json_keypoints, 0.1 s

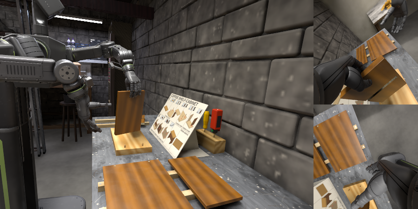R 379 -382 230, 77 48 -42, -36 -22 -91, 81, tips 13 -10 103, 18 89 104, 3 90 105, -11 90 102, -24 88 86. L 490 -158 285, -3 11 -99, -43 90 11, 11, tips 12 -29 104, 17 -52 106, 4 -52 106, -11 -53 102, -23 -73 92. Base. Camera 424 -1026 406, 23 96 -19, 97 -22 5
{"right": {"points": [286.6, -439.6, 280.3, 397.1, -371.2, 275.5, 361.1, -393.4, 184.2], "thumb": [12.5, -10.4, 103.3], "index": [17.7, 89.0, 104.3], "middle": [3.3, 89.6, 105.3], "ring": [-10.5, 89.9, 102.2], "little": [-23.7, 87.9, 85.8]}, "left": {"points": [493.5, -170.8, 404.3, 483.4, -144.3, 286.7, 496.6, -172.0, 283.4], "thumb": [12.4, -28.6, 103.6], "index": [17.2, -51.8, 105.6], "middle": [3.6, -52.3, 105.5], "ring": [-10.6, -52.8, 101.9], "little": [-23.4, -72.8, 92.3]}, "base": [0.0, 0.0, 0.000]}

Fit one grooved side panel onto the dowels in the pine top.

{"right": {"points": [286.3, -439.5, 280.4, 396.8, -371.1, 275.6, 360.9, -393.4, 184.3]}, "left": {"points": [498.2, -199.2, 403.8, 497.0, -180.2, 284.9, 501.2, -199.7, 283.4], "thumb": [13.4, -46.7, 96.5], "index": [16.8, -40.0, 101.3], "middle": [3.6, -47.3, 103.5], "ring": [-10.3, -51.1, 101.7], "little": [-23.4, -73.8, 92.3]}, "base": [0.2, 0.0, 0.000]}
